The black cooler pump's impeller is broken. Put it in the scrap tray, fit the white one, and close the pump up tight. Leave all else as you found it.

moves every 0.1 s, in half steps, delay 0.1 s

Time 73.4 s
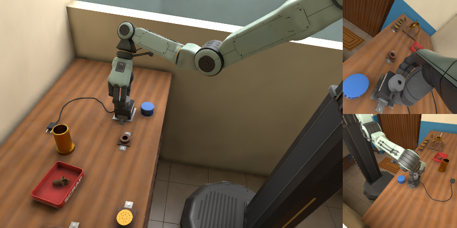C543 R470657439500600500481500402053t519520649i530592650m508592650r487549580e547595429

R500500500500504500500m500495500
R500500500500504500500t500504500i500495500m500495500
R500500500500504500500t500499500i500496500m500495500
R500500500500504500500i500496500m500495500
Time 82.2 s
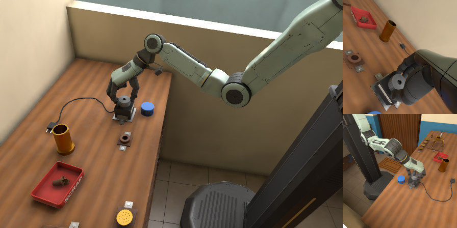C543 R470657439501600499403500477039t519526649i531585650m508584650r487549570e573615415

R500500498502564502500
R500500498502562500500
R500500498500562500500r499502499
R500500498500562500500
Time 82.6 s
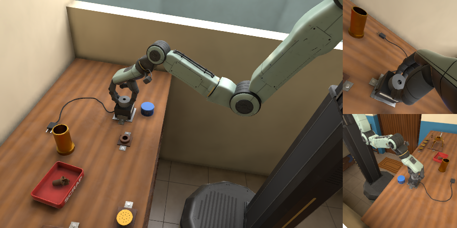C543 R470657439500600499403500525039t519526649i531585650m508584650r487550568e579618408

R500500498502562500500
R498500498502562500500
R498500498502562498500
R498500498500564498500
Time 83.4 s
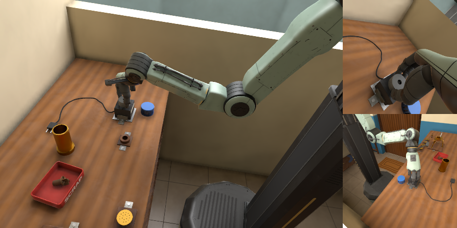C543 R471657439499600500470500595039t519526649i531585650m508584650r486552567e570616401

R498500500500578498500
R498500500500578498500
R498500500500572498500
R498500500500546496500
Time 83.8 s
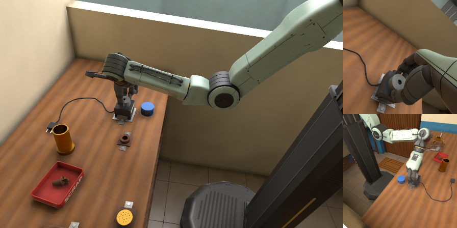C543 R470657439499600500528500596039t518526649i531585650m508584650r486552567e554608401

hold
hold
hold
R500500500498498500500t502520496i499490498m500491497
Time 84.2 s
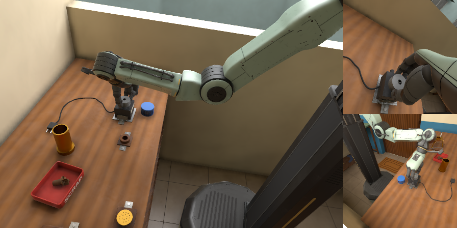C543 R470657439500600500540500591039t518526649i531585650m508584650r486552567e548603401

Rt499500500i500499500m500499500
R500500500500496500500t500499500i500501500m500501500
hold
R500500498500494500500t500501500i500501500m500501500
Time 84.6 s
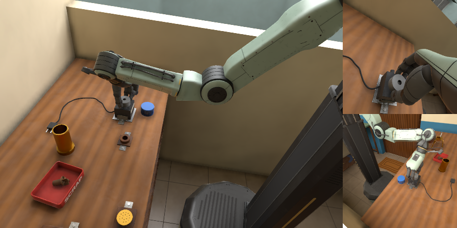C543 R470657439500600500538500592043t518524649i531586650m508586650r486552567e548604401

R500500498500484500500t500500499i500501500
R500500500500460500500t500496500i500504500m500504500r500500501
R498500500500436500500t501494500i500507500m500507500r500498505
R500502500500424500500t501496500i500505499r500499506
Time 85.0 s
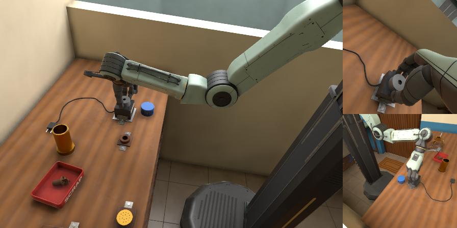C543 R470657439500600500517500599048t518522648i531589650m508589650r486552568e553607401

R502500500500422502500t501499500i500501500m501502500r500499506
R502500500500422502500m501499499r501499506
R502500500500426502500t500501500r501498505
R500500502500428502500m500499500r500498504
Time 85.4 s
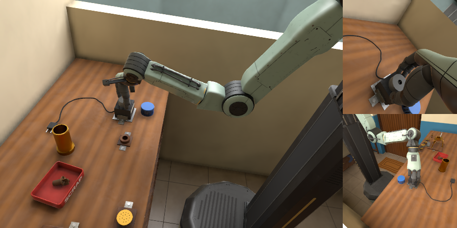C543 R470657439501600500459501591054t519520649i531592650m508592650r486550576e568615401

R500500502500430502500t500501500r500499503
R500502500500434502500
R500502500498436502500
R500500500498438502500
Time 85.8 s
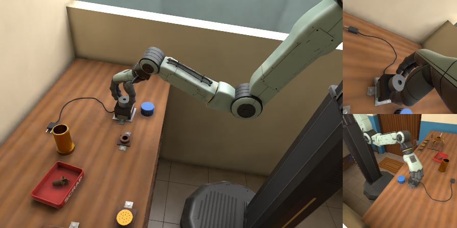C543 R470657439501600500419500559052t519520649i531592650m508592650r487548580e578618403

R500500500498438502500
R500500500498438500500
R500500502500438500500
R500500502500436500500
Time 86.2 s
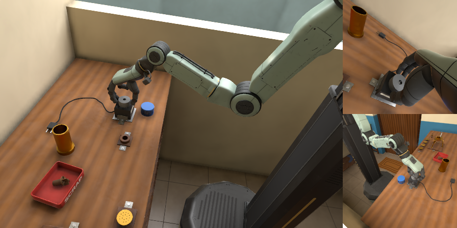C543 R470657439500600500401500515052t519520649i531592650m508592650r487548580e579618407

R500500500498434500500
R498500500498432500500
R500500500498430500500
R500500502498426498500
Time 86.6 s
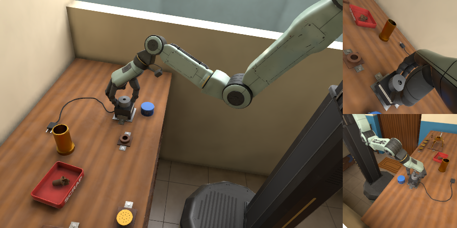C543 R470658439500600501406500465052t519520649i531592650m508592650r487548580e573615414

R500500502498424498500
R498500500498422498500
R500498500498422498500
R500498500498424498500
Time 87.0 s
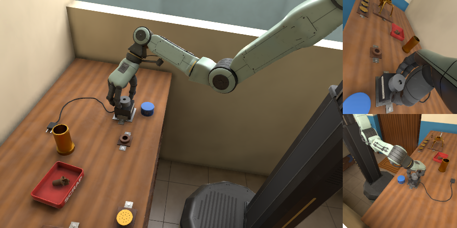C543 R470658439500600501442500419052t519520649i531592650m508592650r487548580e561607423

R500498500498428498500
R500498498498454498500
R500498498500484498500
R502498500
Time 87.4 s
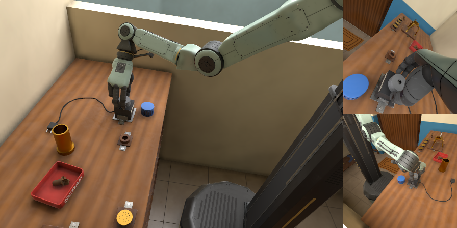C543 R470658439500600500480500402052t519520649i531592650m508592650r487548580e547596429

R502498500500500500500
hold
Rt500501500i500498500m500498500
R498500500500502500500t500505500i500494500m500495500
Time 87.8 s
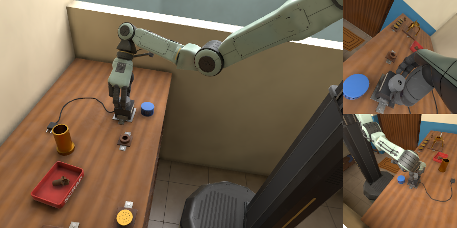C543 R471657439500600500481500402052t519520649i531592650m508592650r487548580e547595429

R500500500500504500500m500495500
R500500500500504500500t500504500i500494500m500495500
R500500500500504500500t500499500i500494500m500495500
Ri500499500m500495500
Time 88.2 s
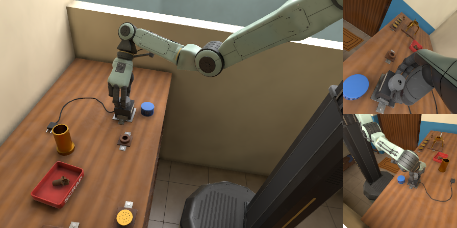C543 R470658439500600500478500402043t519524649i531586650m508586650r487548580e547596429

R500500500500504500500t501506499i499497499m500498499
R500500502500508500500t502521496i499491498m499492497r500500497
R500500502500514500500t504535491i498484496m499486495r500500496
R500500500500536500500t504538488i498481494m499483493
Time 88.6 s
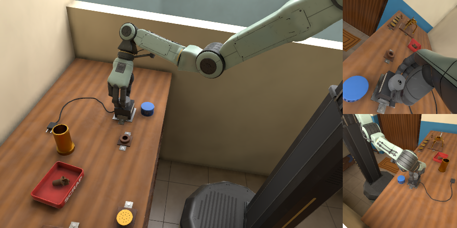C543 R470658439500600500474500404040t519525648i531584650m508584650r487548578e548597429

R500500500500562500500t504538488i497479494m500481493r500500496
R500500500500576500500
R500500500500578500500r500500497
R502500500500578502500r500501497
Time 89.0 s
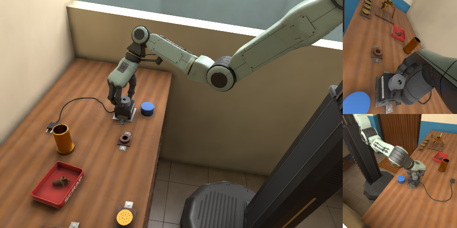C543 R470658439501600500432500426038t519526648i531584650m508584650r487548574e559606424

R502500498500576502500
R500500498502574500500r500501497
R500500498502572500500
R500500498500568502500r500501497
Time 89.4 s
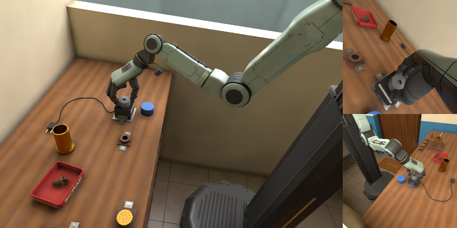C543 R470658439501600500403501475038t519526648i531584650m509584650r487550570e572615415

R500500498500564502500
R500500498502562500500
R500500498502562500500r500501499
R500500498502562500500
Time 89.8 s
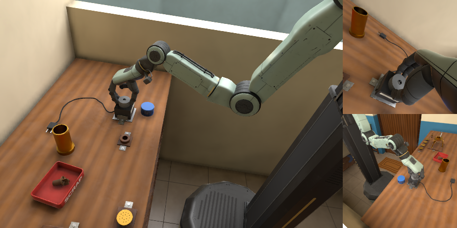C543 R470658439500600499403500525038t518526648i531584650m509584650r487551568e579618408

R500500498502560500500
R500500498500560500500
R500500498500562498500
R500500498502564498500
